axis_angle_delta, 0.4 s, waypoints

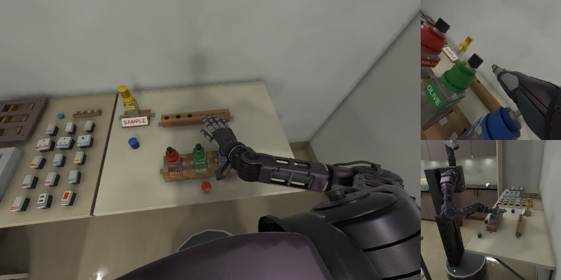R 432 -148 113, 47 6 -88, 87 13 47, 25, tips 46 87 63, 23 122 80, 4 127 88, -15 122 82, -34 103 71. Base. Head -19 58. Camera 115 -25 658, 51 -17 -84, -32 -95 0

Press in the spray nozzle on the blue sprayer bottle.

position: -0.1 0.0 -1.8; rotation: 0.89 0.11 -0.44 0.1; gripper: 2.5; thumb: 0.0 0.0 0.0; index: 0.0 0.0 0.1; middle: 0.0 0.2 -0.3; ring: 0.0 0.0 0.0; little: 0.0 0.0 0.0
head: 0.1 0.0
